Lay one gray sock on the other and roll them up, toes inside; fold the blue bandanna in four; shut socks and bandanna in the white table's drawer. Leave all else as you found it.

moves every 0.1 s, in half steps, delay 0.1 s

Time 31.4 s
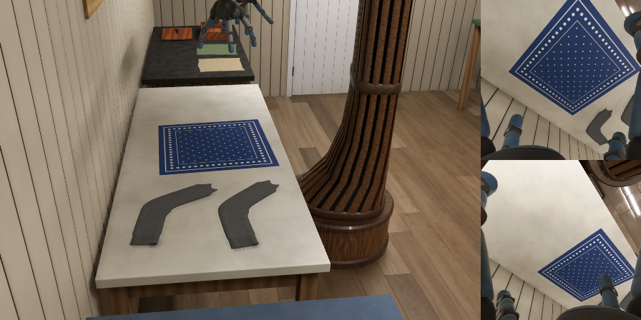C528 R504631825500600500520500402195t500390679i641500662m500609679r359500662e524546927 L489631745500600500599500513196t500610679i644500659m500390679r356500660e542542657

hold
R502504502i505500496r497500497 L504504501
R502512502r497500497e497510496 L504512501e495516505
R504522501r497500497e497522496 L502522502e495528505
R503532504e497534496 L502532502e495536505
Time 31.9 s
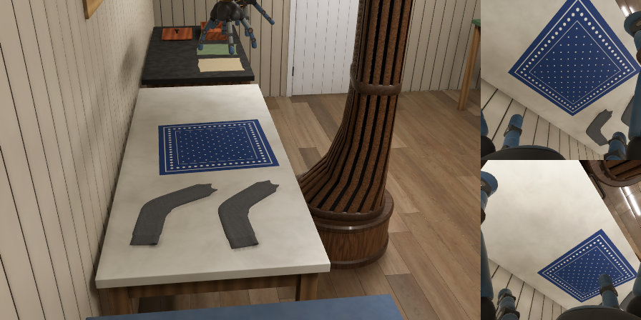C528 R504634825500600500520500402195t500390679i645500658m500609679r362500664e524547927 L489634745500600500599500513196t500610679i646500657m500390679r356500660e542544657

R501540504r495500496e498542498 L502540502e495542505
R503548504e499548496 L503546504e495550505
R504550501r494500495e499550496 L503550504e495552505
R504548501r495500496e499550496 L502548502e495548505
R502542502r495500496e499546496 L504542501e495544505
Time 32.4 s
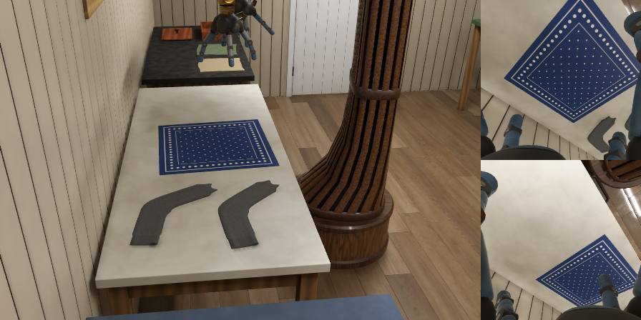C528 R504647825500600500520500402195t500390679i646500658m500609679r358500661e524559927 L489647745500600500599500513196t500610679i646500657m500390679r356500660e542556658

R502538502e499542496 L504538501e496542503
R504536501e497540496 L502534502e496542503
R504538503e498542498 L502536502e495542505
R503540504r498500498e500544498 L502540502e495544505
R502542502e499544496 L502542502e495544505
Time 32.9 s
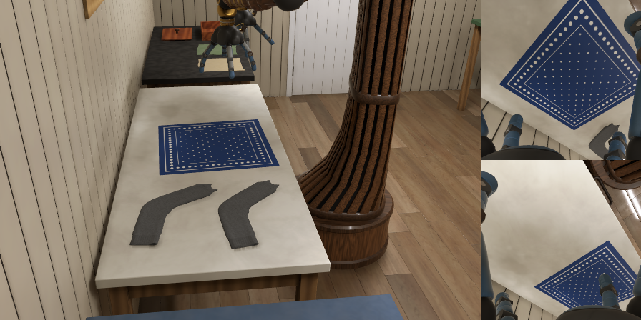C528 R504658825500600500520500402195t500390679i646500658m500609679r356500659e524571927 L489658745500600500599500513196t500610679i646500657m500390679r356500660e542567658

R502538502e497540496 L502538502e495542505
R502538502e497542496 L502536502e494542503
R502542502r497500497e499546496 L504540501e494546503
R502542502e499546496 L504542501e497546504
R502536502e499540496 L502536502e495540505
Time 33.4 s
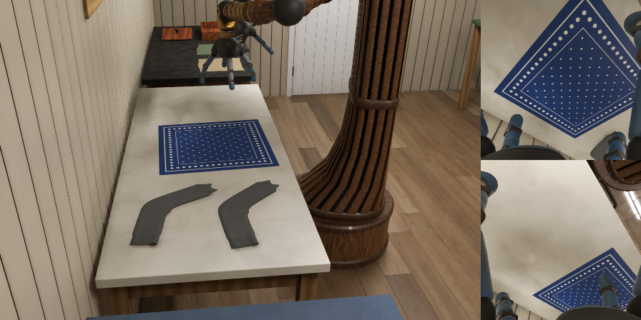C528 R504670825500600500520500402195t500390679i646500658m500609679r356500660e524582926 L489670745500600500599500513196t500610679i646500657m500390679r356500660e542579658

R502534502e498536498 L502532502e495538505
R502540502e498542498 L502538502e495544505
R503542504e500546498 L502542502e495546505
R503542504e500546498 L502542502e495546505
R502538502e497544496 L502538502e494544503
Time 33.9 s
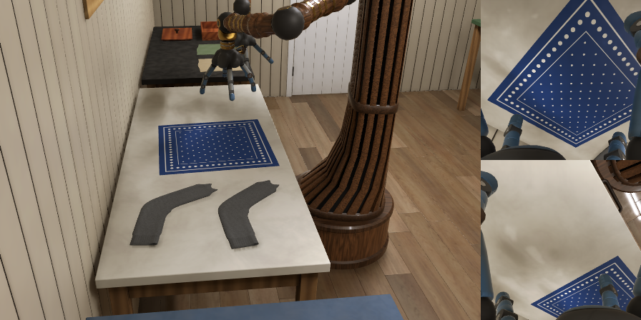C528 R504682825500600500520500402195t500390679i646500658m500609679r356500660e524594927 L489682745500600500599500513196t500610679i646500657m500390679r356500660e542591658

R502532502e497540496 L502532502e494540503
R502522502e497530496 L502522502e495528505
R502512502e497518496 L502512502e497518504
Re499508496
hold
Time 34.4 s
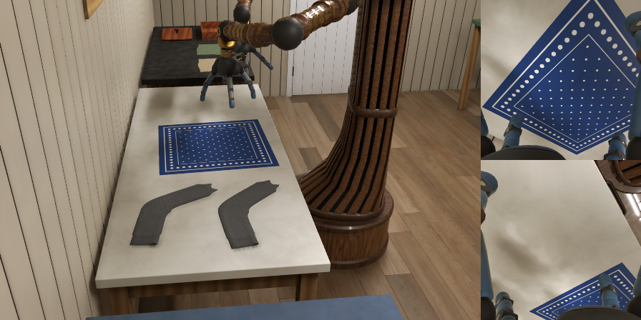C528 R504688825500600500520500402195t500390679i646500658m500609679r356500660e524602927 L489688745500600500599500513196t500610679i646500657m500390679r356500660e542599658

hold
hold
hold
hold
B499504500
B499509501
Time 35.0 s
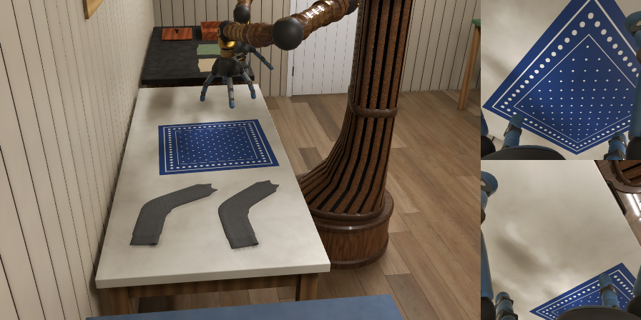C528 R504688825500600500520500402195t500390679i646500658m500609679r356500660e524603927 L489688745500600500599500513196t500610679i646500657m500390679r356500660e542599658

B498515501
B497520502
R502500498502500500500 B495526503
B495531503
B494536503
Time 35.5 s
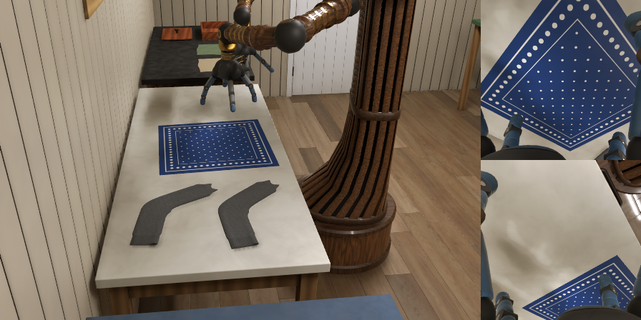C528 R505689813500600500521500402195t500390679i646500658m500609679r356500660e523603916 L490688733500600500599500514196t500610679i646500657m500390679r356500660e544599648

B493540504
B493544504
B493548505
B492551505
B491554505
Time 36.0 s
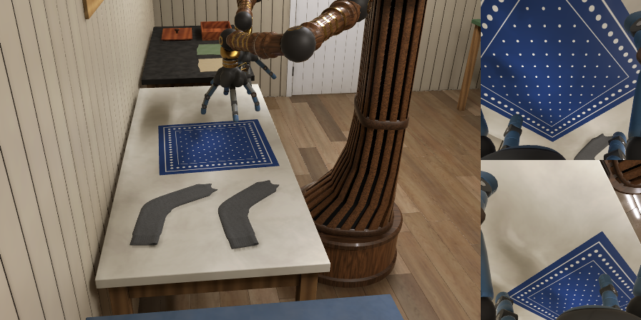C528 R506688787500600500523500403195t500390679i646500658m500609679r356500660e523603891 L492688706500600500599500515196t500610679i646500657m500390679r356500660e547599623

B490557506
B490560506
B490562506
B490563506
B490563506
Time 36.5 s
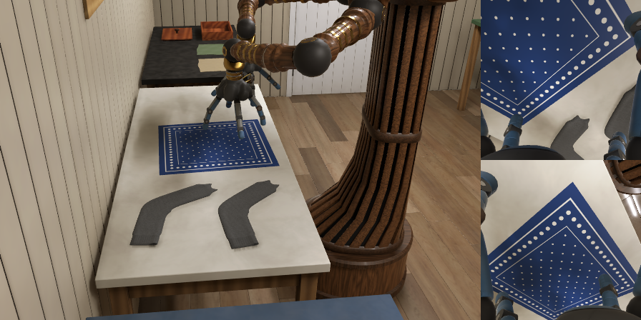C528 R508688750500600500525500403195t500390679i646500658m500609679r356500660e523603855 L496688669500600500598500517196t500610679i646500657m500390679r356500660e553599588

B490563506
B489563506
B489563506
B490561506
B490559506
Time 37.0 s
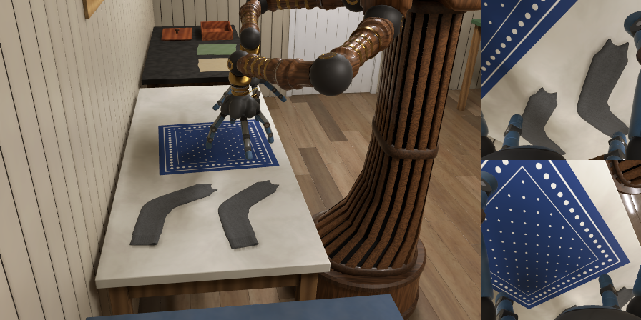C528 R512688711500600500527500404195t500390679i646500658m500609679r356500660e524603817 L502688630500600500598500520196t500610679i646500657m500390679r356500660e561599550

B490557506
B491555505
B492552505
R502498502 B492548505
B493544505
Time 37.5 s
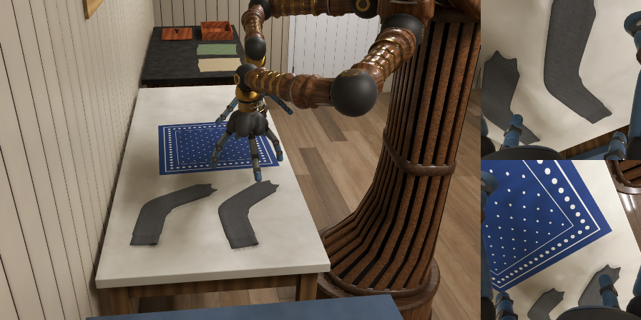C528 R515688677500600500529500404195t500390679i646500658m500609679r356500660e525603783 L507689596500600500598500522196t500610679i646500657m500390679r356500660e568599517

B494540504
B494536503
B495531503
B496525503
B497520502
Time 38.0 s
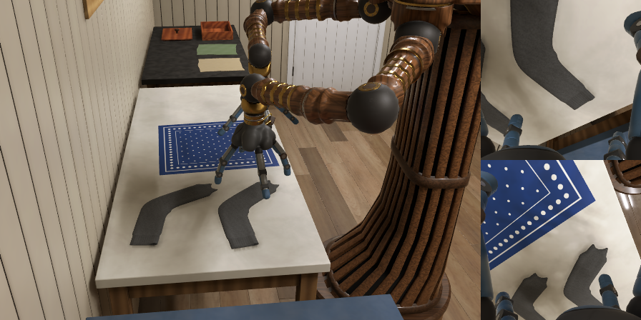C528 R518688655500600500530500405195t500390679i646500658m500609679r356500660e527603759 L511689574500600500597500523196t500610679i646500657m500390679r356500660e573599494

B498515501
B498510501
hold
hold
hold
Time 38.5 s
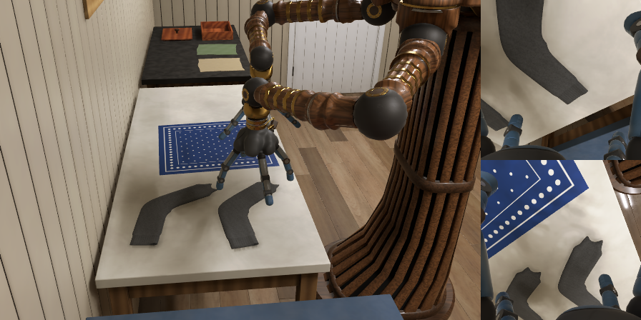C528 R519688649500600500531500405195t500390679i646500658m500609679r356500660e527603751 L513689567500600500597500524196t500610679i646500657m500390679r356500660e575599486

hold
hold
hold
R484504488t500505500m500495500r498500498 L475504493t500495500m500505500r498500498
R467510476t500511500m500490500 L448510487t500489500m500511500
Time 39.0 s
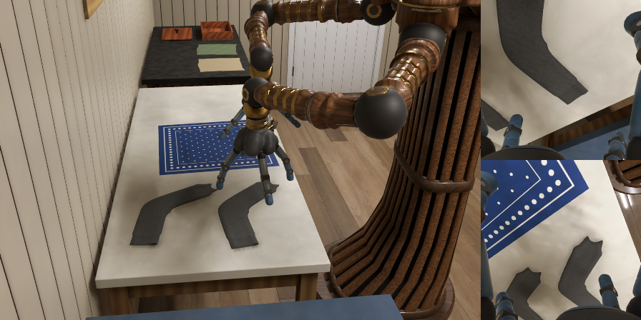C528 R519688648500600500531500405195t500391679i646500658m500609679r356500660e527603751 L512689567500600500597500524196t500609679i646500657m500391679r356500660e575599486

R462514471t500512500m500489500 L437512482t500488500m500512500
R462514471t500509500m500489500r497500497 L439512482t500491500m500511500r497500497e474504516
R464512470t500506500m500489500 L441512482t500494500m500511500e468502520
R464512470t500505500m500489500 L443510481t500495500m500511500
R464512470t500505500m500489500 L441510484t500495500m500511500
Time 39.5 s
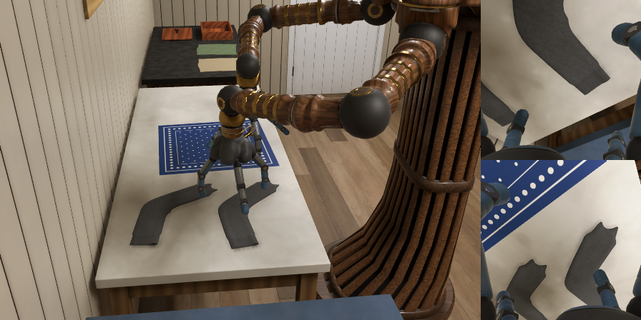C528 R507693640501600501531500405165t500406679i646500658m500591679r358500661e524605742 L494693562501600500597499524165t500594679i646500657m500409679r358500661e569601490

R464512470t500507500m500489500 L439512482t500493500m500511500
R462512471t500508500m500489500e489502459 L439512482t500492500m500511500
R464512470t500508500m500489500 L441512482t500492500m500511500e465506527
R464512470t500508500m500489500 L441510484t500492500m500512500e463506529
R462512473498502502500t500508500m500489500 L441510484t500492500m500512500e465506529
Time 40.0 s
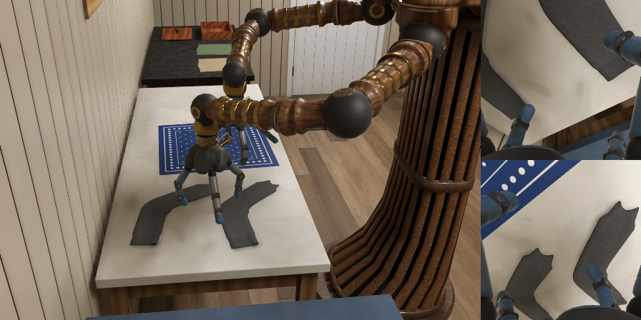C528 R496696631501600501531500405136t500418679i646500658m500574679r358500661e521606731 L477697556501600500597499524136t500582679i646500657m500427679r358500661e561604496

R462512473t500508500m500488500 L441512482t500492500m500512500
R464512470t500508500m500488500 L441510482498502502500t500492500m500512500
R464512470t500508500m500488500 L441510484t500492500m500512500
R462510471t500511500m500487500 L441510482t500489500m500512500
R462510471t500512500m500487500 L441510482t500488500m500513500e459510544
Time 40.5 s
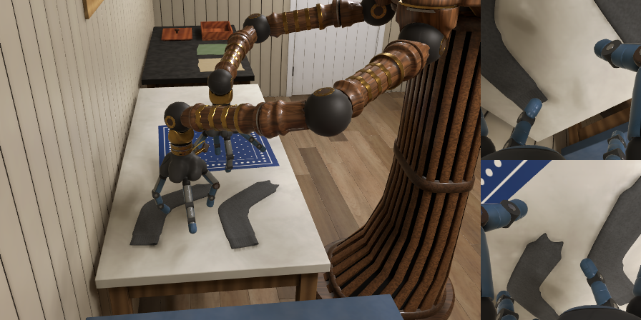C528 R485700622501600500530500405105t500431679i646500658m500556679r358500661e519609720 L459700551501600500597499523104t500569679i646500657m500445679r358500661e552606504

R464512470t500512500m500487500 L441512484t500488500m500513500e458508548
R464512470t500513500m500487500 L439512484t500487500m500513500e458512552
R464512470t500513500m500487500 L439510484t500487500m500513500e459514556
R464512470t500513499m500488499 L441510482t500487500m500511500e456514562
R464510470t500513499m500493499 L441510482t500487499m500506499
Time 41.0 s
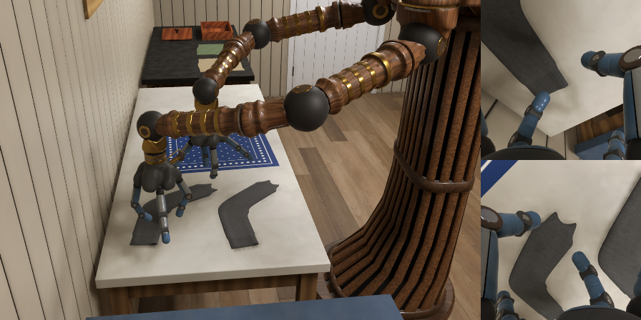C528 R474704613501600500530500405064t500452679i646500658m500536680r358500661e519611706 L442704545501600501597499523064t500548679i646500657m500464680r358500661e541609517

R464510472t500513500m500496500 L441510484t500487499m500504499
R466510474t500511500m500498500 L446510485t500494500
R480506485t500501499i499500501m500494498 L467504492t500499499i498500502m500507498r497500497
Rt500501500i499500500m500499500 L492498499t500498500i500500501m500501500r496500496
Rt500501500m500499500 Lt500496500
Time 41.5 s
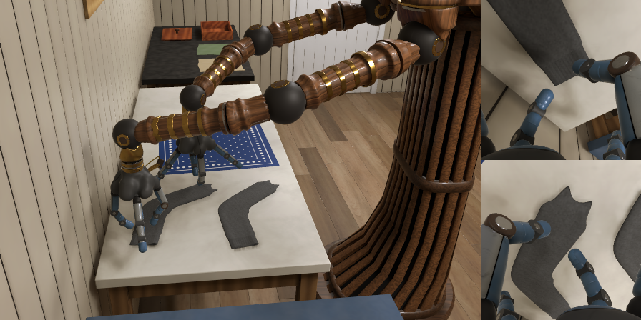C528 R465708606501600500530500405042t500466678i646500658m500528678r358500661e520613693 L428708541501600501597499523043t500535678i645500658m500472678r359500662e530612535

R504496501t500506499i498500502m500496498r498500498
Rt500501500i502500499m500501500r496500496 Lt500500499m500501500
Rm500501500 Lt500498499i499500500m500506498r497500497
Rt500500501m500503502r497500497 Lt500501500i501500498m500499500r495500496
R500498502m500502501 Lt500497500i501500499m500503499r496500496
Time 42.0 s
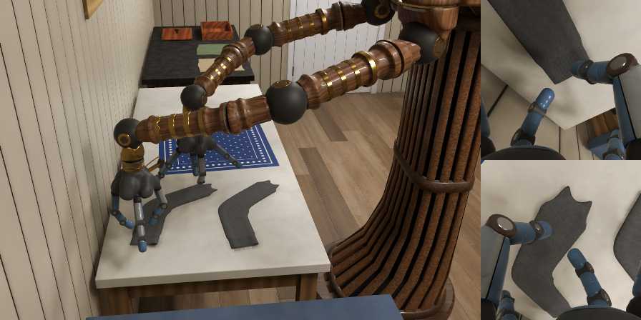C528 R465707606500600500530500405039t500469678i646500657m500528678r359500662e520613693 L428707541500600500597500523037t500531678i642500661m500474678r359500662e531612534

Lt500495498i500500499m500506497r500500499
Rr497500497 Lt500493497i496500503m500510495r505500504
Rr497500497 Lt500501502i503500497m500495502r495500496
R502498502r497500497 Li511500490r494500495
R504510503 L506508503
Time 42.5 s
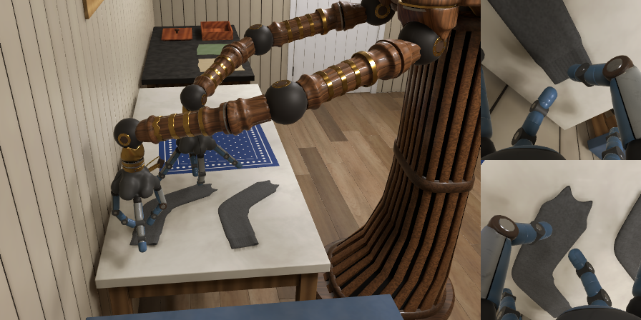C528 R465707606500600500530500405040t500470679i646500657m500530679r362500665e520613693 L428707541500600500597500523032t500528678i636500666m500476676r361500664e531612534

R509540509500498500500r495500496e507522491 L515538504500498500500t500501500i510500491r495500496
R510560511500496500500r494500495e511530490 L519560504500496500500i505500496
R505556507e512530486 L512556502i505500496r495500496
R503538504r495500496 L506536501i503500497
R504516503r495500496 L504516503i501500499
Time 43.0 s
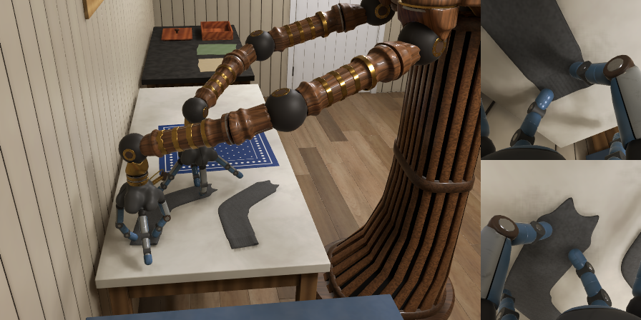C528 R466719608501600500532500405038t500471679i646500657m500528678r360500663e521618692 L430719541500600500597500524038t500529678i645500658m500472678r355500658e531618536

R504512503r495500496 Li502500498m500498501
Rm501502502r496500496 Lt500501501r498500498
Lm500497502
Rt500498501m502503502r497500497
R503512504500500500500m502504502r497500497 Lt500502501r497500497
R503510504 L504508501t500502502
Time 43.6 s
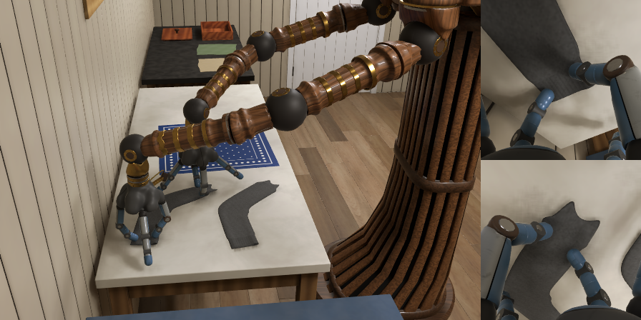C528 R466719608500600500532500405037t500471678i646500657m499527678r358500661e522619691 L430719541500600500597500525037t500529678i644500659m500472678r356500660e531618538

R503506504m502505503 L504506501t500503502m501496503
Rr497500497 L504504501
Rm502506503
Rt500497502m502506503r497500497 Lm501495503
Rr497500497 Lm501494503
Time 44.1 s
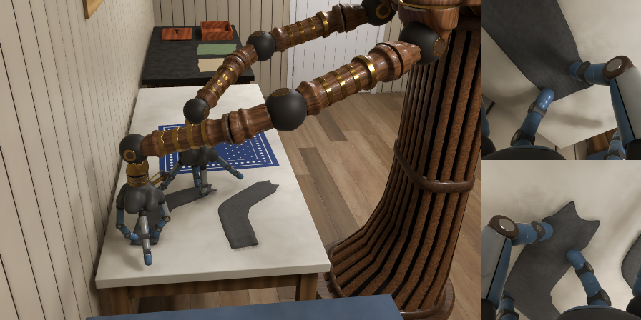C528 R466719608500600500532500405037t500471678i646500657m499528678r359500662e521619692 L430719541500600500597500525037t500529679i644500659m500472678r356500660e531618537

Rm503507504r497500497
Rr497500497 Lt500503502
Rt500503501m501499502r493500494 Lt500496500i502500498m500502501r498500498
Rt500505500m501496501 Lt500495500m500504501
Rt500506499m500495500 Lt500494500m500505500
Rt500506500m500495500 Lt500495500i502500498m500505500
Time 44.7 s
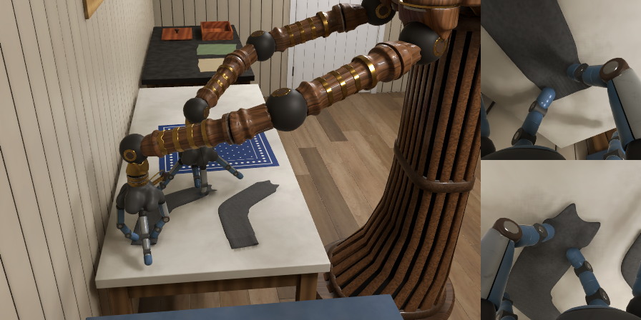C528 R466719608500600500532500405029t500475679i646500657m500525679r355500659e521619692 L430719541500600500597500525030t500525679i644500660m500476678r357500661e531618537

Rm500496500 Lt500495500m500504501
Rt500504500m500497501 Lt500495500m500503501
Rt500504500m500497501 Lt500496500m500503501
Rt500504500m500497501 Lt500496500m500503501
Rt500503501m501497501 Lt500496501m500503501
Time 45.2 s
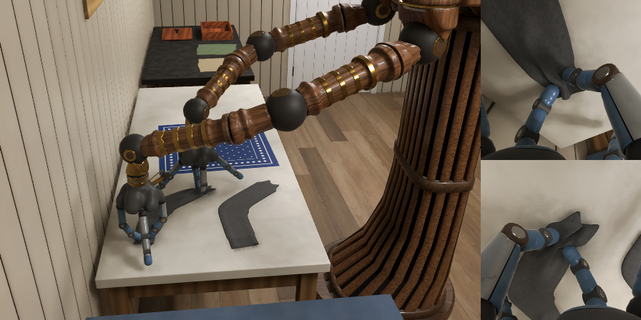C528 R466719608500600500532500405013t500484678i646500657m499517678r354500657e521619692 L430719541500600500597500524013t500516678i643500660m500483678r358500661e531618537

Rt500503501m501497501 Lt500496501m500503501
Rt500503501m501497501 Lt500496500m500503501
Rt500504500m500497501 Lt500495500m500504501
Rt500504500m500497501 Lt500495500m500504501
Rt500504500m501501501 Lt500497500m500498501
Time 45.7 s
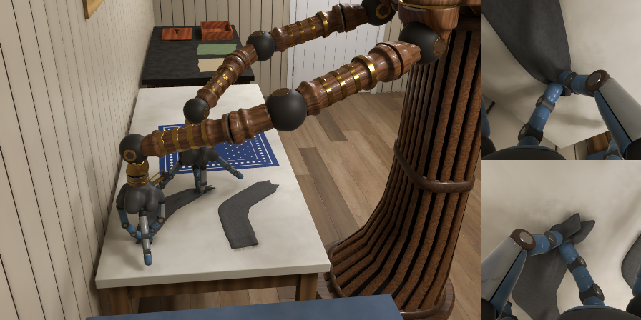C528 R466719608500600500532500405001t500490679i646500657m499511678r354500657e521619692 L430719541500600500597500524000t500510679i643500660m500490679r358500661e531618537

Rt500502499m501498499 Lt500495497i502500498m500505497
Rt500505497i498500502m501493496r502500502 Lt500492495i499500501m500510494r501500500
Rt500508495i493500506m501488494r507500506 Lt500490494i495500504m500514493r505500504
Ri490500508m501487493r510500508 Li492500506r507500506
Ri491500507r509500507 Li491500506r506500504
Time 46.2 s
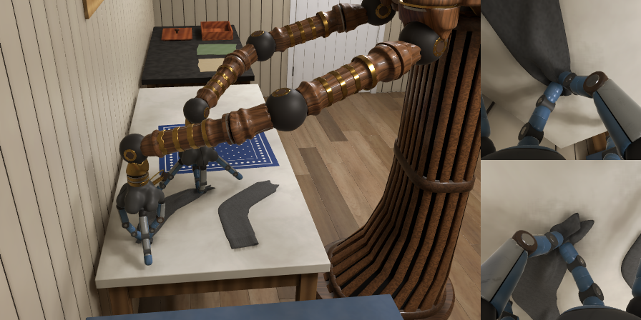C528 R466719608500600500532500405000t500491679i642500661m499511678r358500661e521619692 L430719541500600500597500524000t500509679i639500664m500490679r364500666e531618537

Ri492500506r508500506 Li492500506r504500503
Ri492500506r508500506 Li492500505r504500503
Ri492500505r508500505 Li492500505r505500503
Ri493500504r507500504 Li495500503r502500501
R504496503i495500503r505500503 L506496503i494500503r501500500
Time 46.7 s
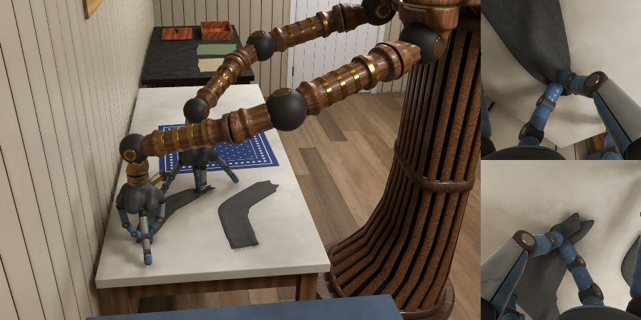C528 R466719608500600500532500405000t500491679i628500671m499510678r372500671e521619692 L430719541500600500597500524000t500509679i626500672m500490679r372500672e531618537

R508468503i494500503r506500503 L510468503r503500502
R512440500t500509495i494500503r506500503 L514438500i496500502r506500503e506466469
R516424502 L518422500i496500502e506456467
R517424504i495500502r505500502 L518422502i496500502
R514428502e493466507 L514424502r504500502
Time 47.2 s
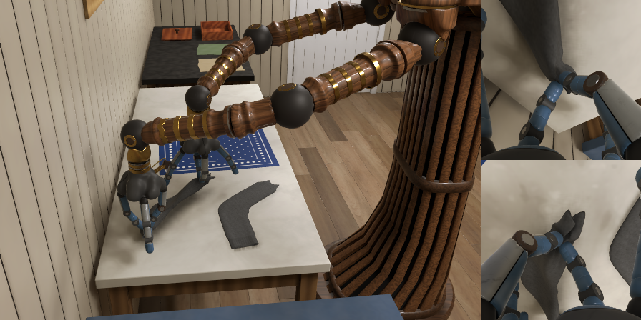C528 R468706608499600500532500405000t500490679i620500675m499510678r380500675e519614697 L433707541499600499597501524000t500509680i619500676m500490679r378500674e534611528

R510442501i496500502r504500502e494468499 L510438501i498500501r505500502
R506470501 L506468501i498500500
L504492501r504500501
Li499500500r502500501
hold
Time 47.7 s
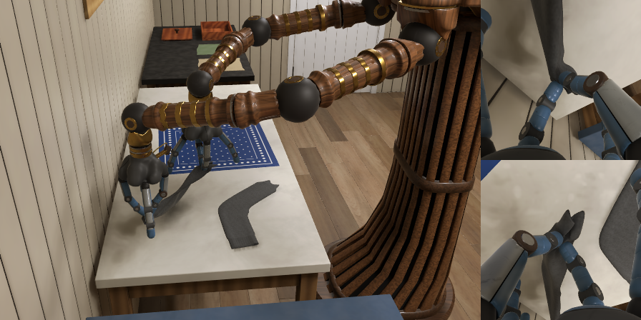C528 R470696608500600500532500405000t500490679i616500677m499510678r384500677e518607699 L434697541500600500597500524000t500509680i616500677m500490679r384500677e536605522

R502498502
hold
L504496501
hold
hold
R522496515500494500500 L542494511500494500500
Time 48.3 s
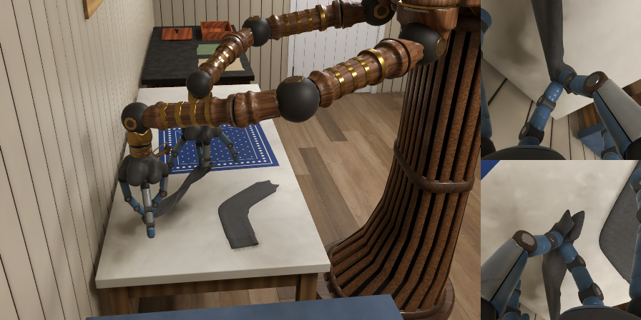C528 R470696608500600500532500405000t500490679i616500677m499510678r384500677e518607699 L434696541500600500597500524000t500509680i616500677m500490679r384500677e536605522

R542492529500488500500 L579490520500488500500e548498437
R551488534500486500500 L596486522500484500500e552492435
R553488535500484500500 L598486523500484500500e549494443
R549490536500484500500 L596490524502484498500e550496449
R547492534500484498500 L594492522502484498500
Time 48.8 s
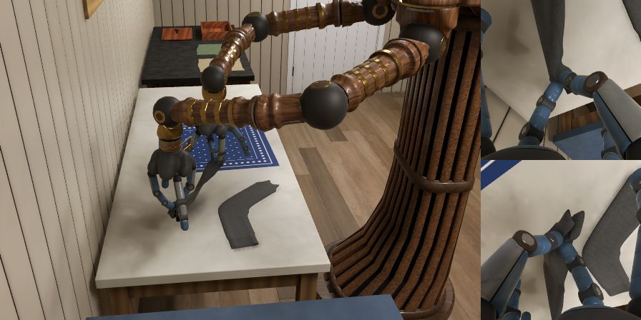C528 R482694615499600500543500410000t500490679i616500677m499510678r384500677e518606711 L456694546499600499593502536000t500509680i616500677m500490679r384500677e549602506

R552494527500486498500 L595494516502486498500
R561500516500488498500e503500522 L598500507502488498500e555504456
R570510499502492498500e500504502 L596508491502492498500e557504460
R576518482502496498500e500514486 L592518478502496498500e561510462
R579528471e501524476 L583530473e562518466
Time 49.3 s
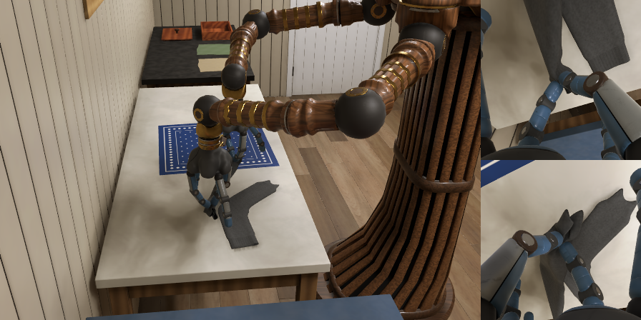C528 R498695619500600500553500415000t500490679i616500677m499510678r384500677e519606720 L482695546499600499589501546000t500509680i616500677m500490679r384500677e566602492

R575536470e502528471 L575536470e555520473
R561546476 L561544476e546522480
R546550484 L548550484
R535550489 L537550489
R527550492 L525548491
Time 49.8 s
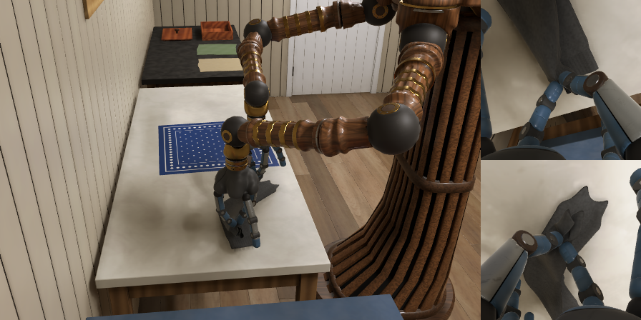C528 R515707611500600500553500415000t500490679i616500677m499510678r384500677e519613713 L499707539499600500589501546000t500509680i616500677m500490679r384500677e582607484

R519546493 L519546493
R514542496e506524487 L516542496
R508526499e503512492 L510526499
hold
hold
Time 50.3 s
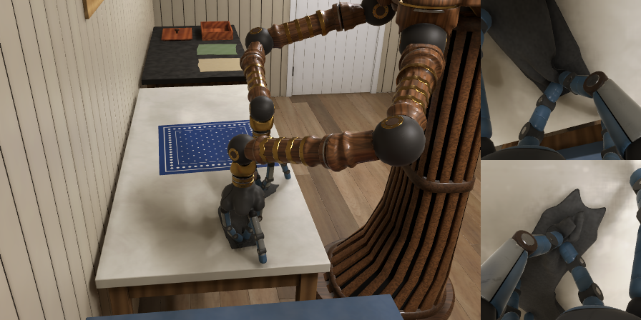C528 R518718610500600500553500415000t500490679i616500677m499510678r384500677e521620710 L503718538500600500589500547000t500509680i616500677m500490679r384500677e586614484

hold
R502500502
hold
hold
R504500501 L500500502
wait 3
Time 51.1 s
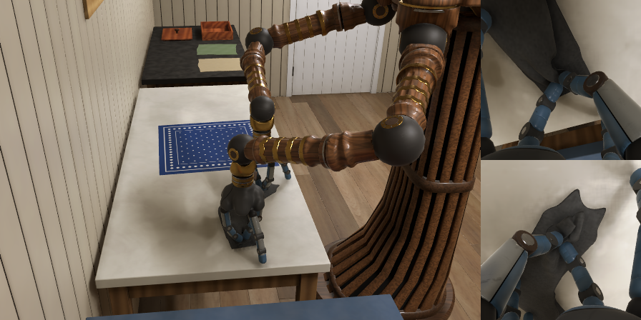C528 R519718610500600500553500415000t500490679i616500677m499510678r384500677e521620710 L502718538500600500589500547000t500509680i616500677m500490679r384500677e586614484

Rt500507496i502500499m501490494r498500499 Lt500492495i502500499m500511493r498500499
Rt500497498i513500493m501501497r487500493 Lt500502498i513500493m500500497r487500493
Rt500485500i523500486m501514500r477500486 Lt500516500i525500485m500486500r475500485
Rt500480500i518500489m501519501r481500489 Lt500519500m500480501
Rt500483501i516500489m500517503r484500489 Lt500516501i515500490m500481502r484500488
Rt500489501i511500491r490500491 Li509500493m500489501r491500493
Rt500495501r493500494 Lm500494501
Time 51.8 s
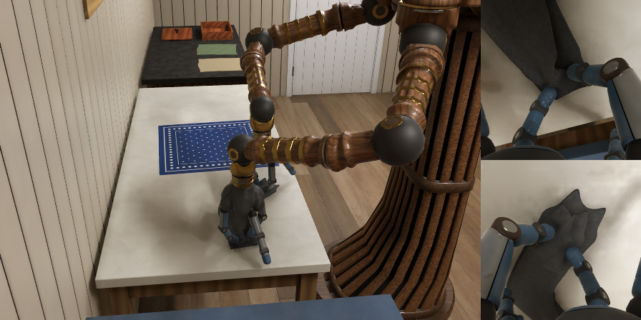C528 R519718610500600500553500415034t500472678i639500664m500526678r361500663e521620710 L502718538500600500589500547034t500527679i641500662m500474678r359500662e586614484

Rt500500501m500503500
Rt500502500
hold
Rm500502501
Rt500501500
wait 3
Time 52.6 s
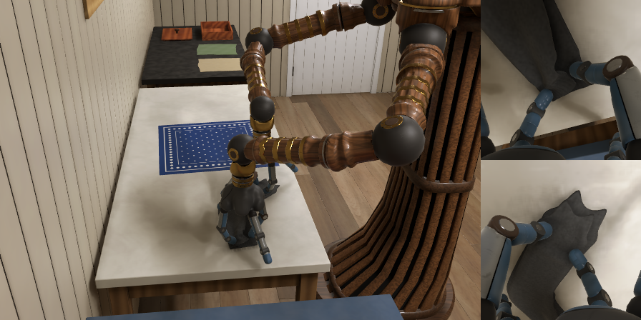C528 R519718610500600500553500415040t500471679i646500657m500530679r354500657e521620710 L502718538500600500589500547041t500530679i646500658m500469679r355500659e586614484

Rm500500501
hold
Lm500500501
R502478502 L502490502
R502436502 L502474502e494484499
R497410506500502500500m500500499 L502462502e494474497
R490412517500506500500 L503460504m500501499
R483434524500516500500 L503462508
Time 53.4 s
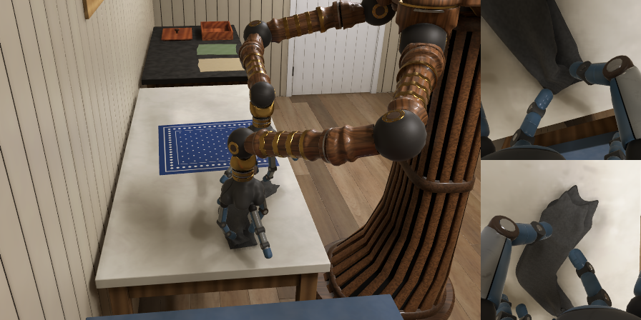C528 R518704610500600500552500414040t500471679i646500657m500530679r354500657e520614712 L502712538500600500589500546041t500530679i646500658m500469680r355500659e586611483

R478462531502526500500e499482520 L504466514
R472482536502534498500e501492524 L506472517
R467492541502536498500e504500528 L507478523
R466496545502536500500e504500530 L510482527
R468496545502536500500 L510484529
